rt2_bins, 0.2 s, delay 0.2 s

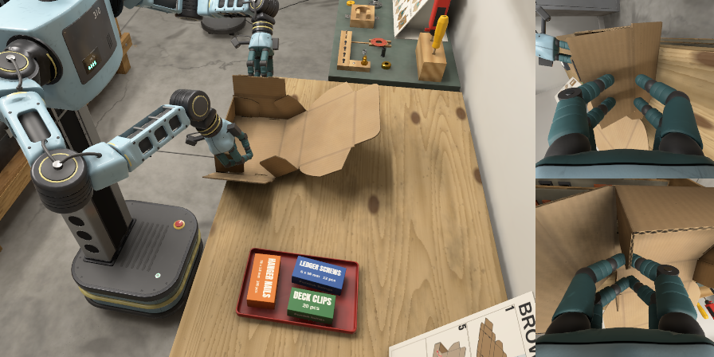R 504 -107 910, 42 23 -88, -11 97 20, 0, tips 18 -4 130, 19 8 131, -19 8 131, -19 0 126. L 496 154 965, 8 -74 -67, 7 68 -73, 26, tips 19 21 131, 19 -21 131, -19 -21 131, -19 21 131. Base. Camera 735 -869 1675, -15 67 -73, 98 19 -2

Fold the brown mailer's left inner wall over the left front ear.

0 128 128 128 128 128 128 254 128 128 128 128 128 128 128 128 128 128 128 128 128 126 117 132 128 128 193 128 128 128 128 128 128 128 128 128 128 128 128 128 128 128
